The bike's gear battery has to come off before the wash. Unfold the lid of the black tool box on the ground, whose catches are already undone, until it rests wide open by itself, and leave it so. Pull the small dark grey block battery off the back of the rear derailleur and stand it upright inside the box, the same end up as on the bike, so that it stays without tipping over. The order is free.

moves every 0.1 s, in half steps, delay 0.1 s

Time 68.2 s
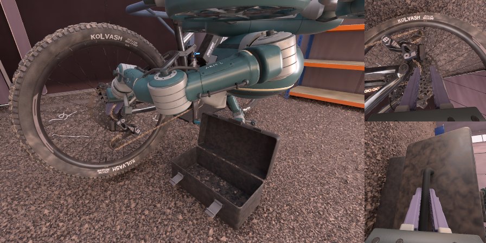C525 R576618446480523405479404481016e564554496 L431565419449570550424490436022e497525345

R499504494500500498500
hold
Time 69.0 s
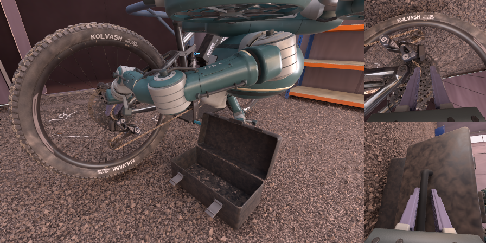C525 R578618447480524405478404481024e566554496 L429567420448570550424490436022e496526348

R556430556514500485500 L479542542500496500500
R553418554516500482500 L487534529
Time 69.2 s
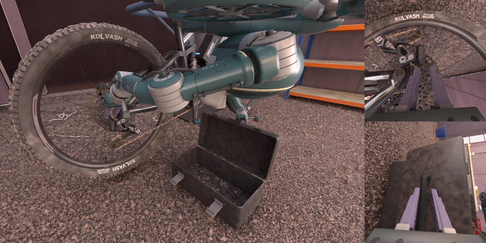C525 R582613450481527406476406478024e566549501 L426572424448570549425490435022e496528355

R537426534514500483500 L491526513
R522448516509500489500e507432531 L492518501
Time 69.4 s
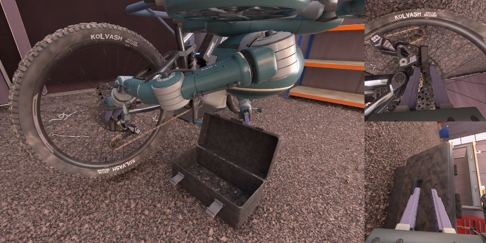C525 R589604457483534408469409472024e566539508 L425576428447570549426490434022e496529361

R512474503 L492512497
R506490501 L496510500
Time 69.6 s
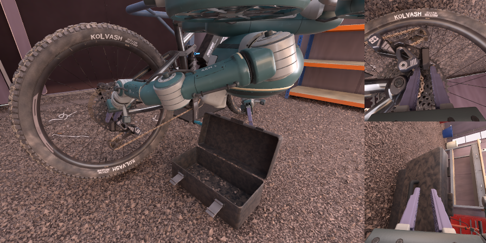C525 R591598459484539409465412468024e566532512 L424578429447570549426490434022e497529363

hold
hold
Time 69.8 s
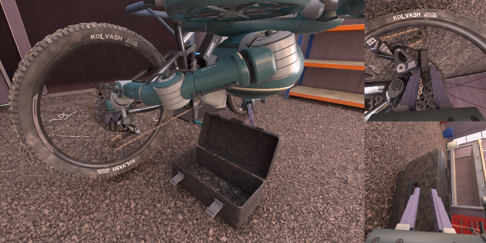C525 R592597459485539409465412468024e567530512 L424579429447570549426490434022e497529364

hold
L500504502500500500478
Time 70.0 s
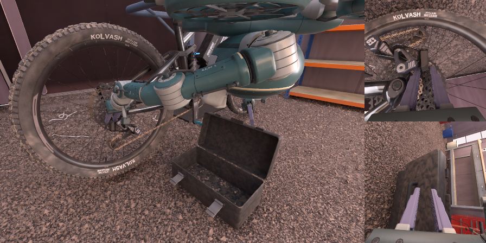C525 R592597459485539409465412468024e567530512 L424579429447570549426490434022e497529364

hold
hold
hold
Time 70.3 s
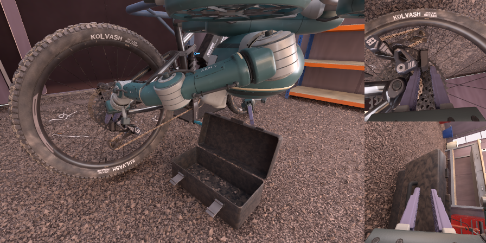C525 R592597459485539409465412469024e567530512 L424579429447569549426490434022e497530364

hold
hold
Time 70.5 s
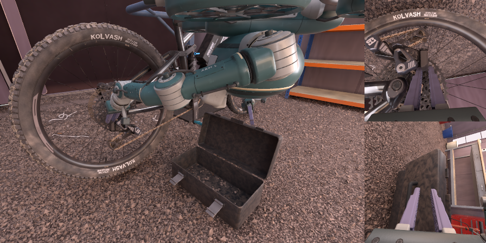C525 R592597459485539409465412468024e567530512 L423579429447569549426490434013e497530364

R500500502
hold
hold
